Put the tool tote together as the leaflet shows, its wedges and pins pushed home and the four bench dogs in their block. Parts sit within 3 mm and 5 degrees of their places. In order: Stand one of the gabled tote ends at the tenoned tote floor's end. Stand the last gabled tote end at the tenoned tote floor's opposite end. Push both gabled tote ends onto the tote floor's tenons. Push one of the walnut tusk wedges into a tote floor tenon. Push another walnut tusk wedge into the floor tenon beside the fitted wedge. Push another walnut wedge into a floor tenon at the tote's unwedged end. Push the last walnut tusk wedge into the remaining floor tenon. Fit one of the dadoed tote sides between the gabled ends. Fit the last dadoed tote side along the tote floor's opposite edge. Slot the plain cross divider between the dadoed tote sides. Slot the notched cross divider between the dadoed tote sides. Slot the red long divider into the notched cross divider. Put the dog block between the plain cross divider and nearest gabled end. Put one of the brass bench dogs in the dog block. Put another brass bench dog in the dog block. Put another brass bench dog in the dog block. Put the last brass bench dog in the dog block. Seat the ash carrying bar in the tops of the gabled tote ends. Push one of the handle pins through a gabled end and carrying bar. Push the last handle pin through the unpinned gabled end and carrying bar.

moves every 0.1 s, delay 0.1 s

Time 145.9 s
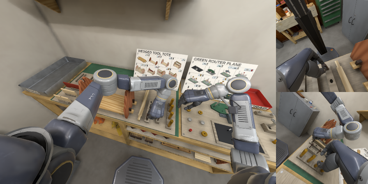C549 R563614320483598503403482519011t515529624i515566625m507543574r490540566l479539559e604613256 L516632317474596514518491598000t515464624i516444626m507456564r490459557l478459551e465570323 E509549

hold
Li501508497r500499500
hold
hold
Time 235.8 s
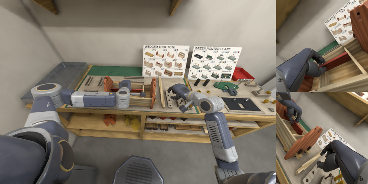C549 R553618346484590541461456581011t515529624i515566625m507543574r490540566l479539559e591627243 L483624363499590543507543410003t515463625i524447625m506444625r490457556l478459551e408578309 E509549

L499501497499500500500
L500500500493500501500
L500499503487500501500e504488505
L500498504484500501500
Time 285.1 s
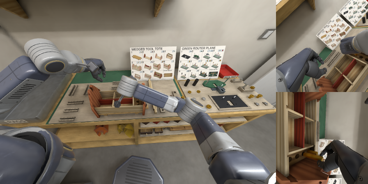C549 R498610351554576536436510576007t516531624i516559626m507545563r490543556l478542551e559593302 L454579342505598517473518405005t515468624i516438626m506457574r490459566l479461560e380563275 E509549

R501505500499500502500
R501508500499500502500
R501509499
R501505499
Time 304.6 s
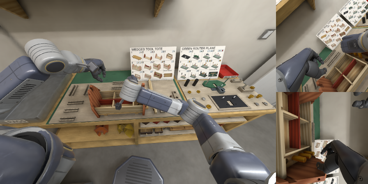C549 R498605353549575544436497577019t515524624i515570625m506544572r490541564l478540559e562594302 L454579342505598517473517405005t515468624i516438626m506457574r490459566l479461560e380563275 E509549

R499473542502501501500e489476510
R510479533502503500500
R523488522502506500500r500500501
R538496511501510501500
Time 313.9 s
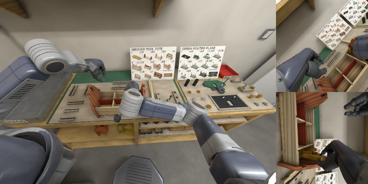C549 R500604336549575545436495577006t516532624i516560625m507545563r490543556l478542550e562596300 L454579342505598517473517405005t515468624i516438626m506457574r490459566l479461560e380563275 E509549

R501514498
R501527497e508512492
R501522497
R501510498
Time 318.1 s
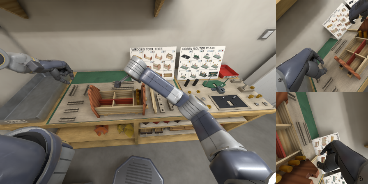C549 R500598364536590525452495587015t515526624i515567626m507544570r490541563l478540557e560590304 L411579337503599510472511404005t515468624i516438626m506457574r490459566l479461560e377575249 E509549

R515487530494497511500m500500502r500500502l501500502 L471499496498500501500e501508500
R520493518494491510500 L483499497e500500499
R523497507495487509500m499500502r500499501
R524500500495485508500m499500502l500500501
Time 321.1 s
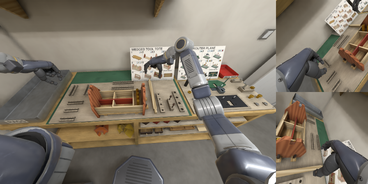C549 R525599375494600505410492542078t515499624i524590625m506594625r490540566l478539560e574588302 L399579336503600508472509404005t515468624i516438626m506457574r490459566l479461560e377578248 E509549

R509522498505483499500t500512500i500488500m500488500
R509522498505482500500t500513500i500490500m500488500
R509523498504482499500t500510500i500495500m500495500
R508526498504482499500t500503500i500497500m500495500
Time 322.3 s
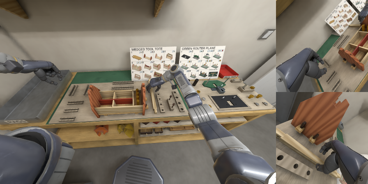C549 R529641374492599514400492494041t515518624i524575625m506575625r490540566l479539560e572598298 L399579336503600508472509404005t515468624i516438626m506457574r490459566l479461560e377578248 E509549

hold
hold
R501508498
R500517498
R500518498
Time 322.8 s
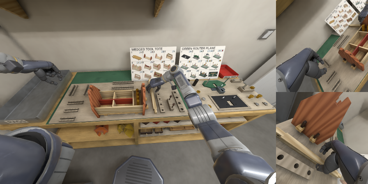C549 R530643374492599514400492494042t515518624i524575625m506575625r490540566l479539560e571599297 L399579336503600508472509404005t515468624i516438626m506457574r490459566l479461560e377578248 E509549

R501515498
R501509498
hold
hold
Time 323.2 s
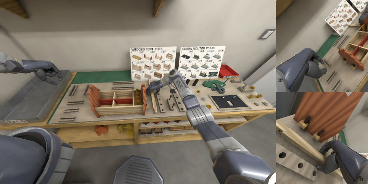C549 R529649374492599514400492494041t515520624i524575625m506575625r490540566l479539560e570600297 L399579336503600508472509404005t515468624i516438626m506457574r490459566l479461560e377578248 E509549

Rt500503500i500496500m500496500
Rt500504500
Rt500504500i500495500m500496500
Rt500504500i500495500m500496500
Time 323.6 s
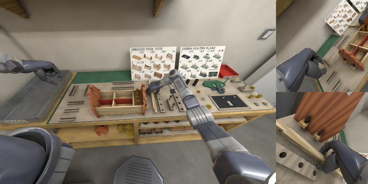C549 R529649374492599514400493494034t515523624i524572625m506572625r490540566l479539560e570600297 L399579336503600508472509404005t515468624i516438626m506457574r490459566l479461560e377578248 E509549

Rt500504500m500496500
Rt500504500i500495500m500496500
Rt500504500i500495500m500496500
Rt500501500i500495500m500496500
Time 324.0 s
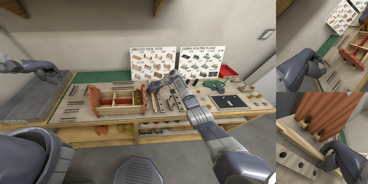C549 R529649374492599514400493494025t515527624i524566625m506567625r490540566l479539560e570600297 L399579336503600508472509404005t515468624i516438626m506457574r490459566l479461560e377578248 E509549

Rt500499500i500501500m500496500
Rt500504499i500498499m500499499
Rt501511498i499495499m500498499r500500498l500500498
Rt501518495i499492498m500495498r500500497
R501499499t501518495i499492498m500493498l501500497
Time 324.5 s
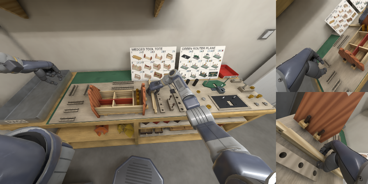C549 R529649374492599514400493494022t515528624i524565625m506565625r490540565l478539559e570600297 L399579336503600508472509404005t515468624i516438626m506457574r490459566l479461560e377578248 E509549

Ri499491497m500492497r500500497
Ri499490497r500500497l501501497
hold
Rr500500497l500500498
R501497498l500500498
R501486498t502517495r500501497l500500498
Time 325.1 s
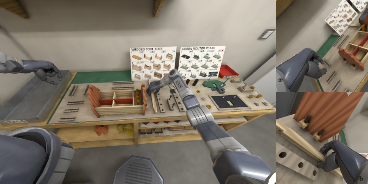C549 R529649374492599514400492494021t515529624i524564625m507565625r490540561l479540555e570600297 L399579336503600508472509404005t515468624i516438626m506457574r490459566l479461560e377578248 E509549

R501472499
R501458499r500501498l500501498
R500449498
R500444499
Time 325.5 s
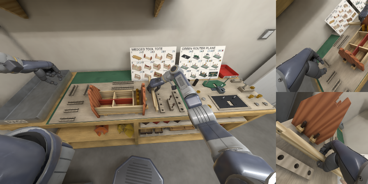C549 R529639374492599514400492494021t515528624i524564625m507565625r490541558l478540552e572598297 L399579336503600508472509404005t515468624i516438626m506457574r490459566l479461560e377578247 E509549

R501444499r500501499l500501499e505476510
R500444497500502500500e506477509
R497445495500504500500e504480507
R492447491500509501500r499502499e504488503
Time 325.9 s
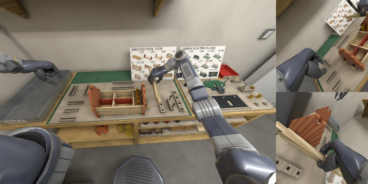C549 R529614374492599514400493495021t515528624i524564625m507565625r490542556l478542551e574590301 L399579336503600508472509404005t515468624i516438626m506457574r490459566l479461560e377578247 E509549

R488451487501514502500
R485459484502517502500
R482469484501518502500
R480478485501519502500
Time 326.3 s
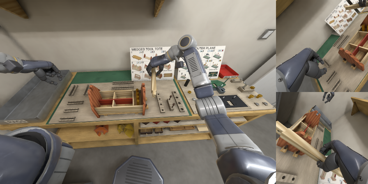C549 R524593369493598517401491514021t515528624i524564625m507565625r489543556l478542551e576588301 L399579336503600508472509404005t515468624i516438626m506457574r490459566l479461560e377578248 E509549

R478485486501519502500
R476492487501519502500
R475496488502519502500
R475497488502518502500
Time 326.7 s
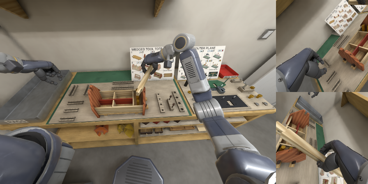C549 R514587364496598521410488541021t515528624i524564625m507565625r489543556l478542551e575591300 L399579336503600508472509404005t515468624i516438626m506457574r490459566l479461560e377578248 E509549

R474497488502518502500
R475498488501519502500
R475498488501519502500
R474498488502519502500
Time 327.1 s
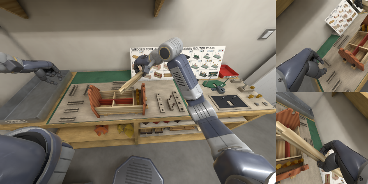C549 R503586360500597524425484565021t515528624i524564625m507565625r489543556l478542551e569594301 L399579336503600508472509404005t515468624i516438626m506457574r490459566l479461560e377578248 E509549

R474497488502519502500
R473498489502519502500e476491507
R472499490502519502500
R472500491501519502500
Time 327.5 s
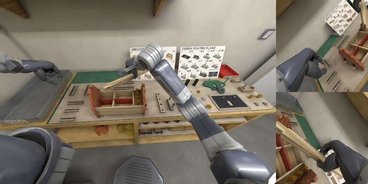C549 R491585355504597526447480583021t515528624i524564625m507565625r489543556l478542551e560592303 L399579336502600508472509404005t515468624i516438626m506457574r490459566l479461560e377578248 E509549

R471500491501519502500
R470500491502519501500
R470501491502518501500
R473504490502516501500
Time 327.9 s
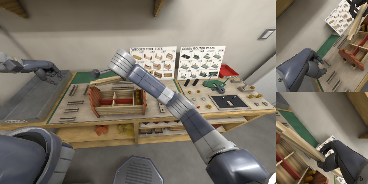C549 R478586352509596526474477594021t515528624i524564625m507565625r489543556l478542551e544587304 L400579336502600508472509404005t515468624i516438626m506457574r490459566l479461560e377578248 E509549

R479508488501513501500t503518495
R489514487501508501500
R498516487
R502510492
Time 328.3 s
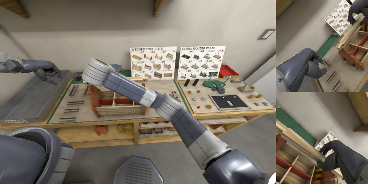C549 R469590347513596525493475597021t516528624i524564625m507565625r489543556l478542551e533586302 L400579336503600508472509404005t515468624i516438626m506457574r490459566l479461560e378578248 E509549

hold
hold
R501499498
R501499498
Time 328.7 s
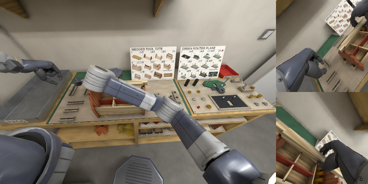C549 R469593346513596525493475597021t516528624i524564625m507565625r489543556l478542551e533588301 L400579336502600508472509404005t515468624i516438626m506457574r490459566l479461560e377578248 E509549

hold
R501502499498500500500
R501504499497500501500
R501505499
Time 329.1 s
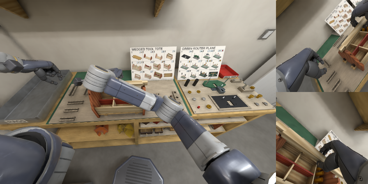C549 R469593346513596524493476597021t516528624i524564625m507565625r489543556l478542551e533588301 L400579336503600508472509404005t515468624i516438626m506457574r490459566l479461560e377578248 E509549

R501504499
R501502497
R501500496
R501500495
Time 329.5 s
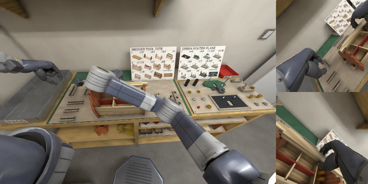C549 R469595346512597523493478597021t516528624i524564625m507565625r489543556l478542551e533590301 L400579336503600508472509404005t515468624i516438626m506457574r490459566l479461560e377578248 E509549

R502500496499500500500
R501500499493500499500
R501501502488500499500e494488503
R500502502488499499500
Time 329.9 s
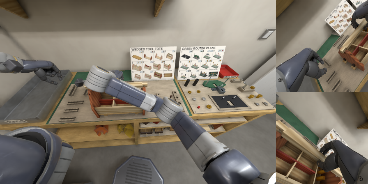C549 R469596345512597519493482598021t516529624i524565625m507565625r489543556l478542551e533589300 L400579336503600508472509404005t515468624i516438626m506457574r490459566l479461560e377578248 E509549

R501503501491499500500
R501502500496500500500
hold
hold
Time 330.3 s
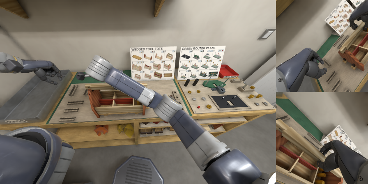C549 R469598346513599506493495600021t516529624i524565625m507565625r489543556l478542551e532587301 L400579336503600508472509404005t515468624i516438626m506457574r490459566l479461560e377578248 E509549

hold
R501503499
R501507499
R501509498
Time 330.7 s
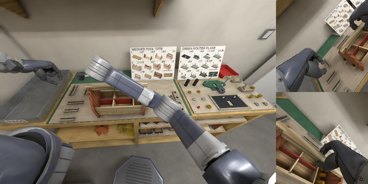C549 R469598346513599506493495600021t516529624i524565625m507565625r489543556l478542551e532587301 L400579336503600508472509404005t515468624i516438626m506457574r490459566l479461560e377578248 E509549

R501509498
R501507498
R501503499
Rt501516495i498490497
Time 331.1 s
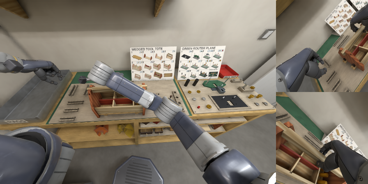C549 R469602346513599506493495600021t516529624i524565625m507565625r489543556l478542551e532590300 L400579336503600508472509404005t515468624i516438626m506457574r490459566l479461560e377578248 E509549

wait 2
R501500499t501513496i499492498m499494498
Rt500505499i500498500m500498500
Rt500499500i500501500m500501500
Rt500498500i500503500m500503500
Rt500497500i500504500m500504500
